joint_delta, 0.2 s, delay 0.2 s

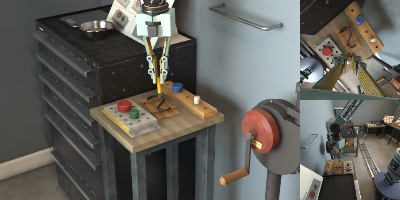R joints 3 42 97 -1 40 -48, 848 -47 131, 2 -1 -100, 71 -71 2, 14. Torso joints 143. Camera -7 -1423 858, 45 77 -45, 85 -52 -3

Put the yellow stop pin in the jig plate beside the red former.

R466451618505444529493
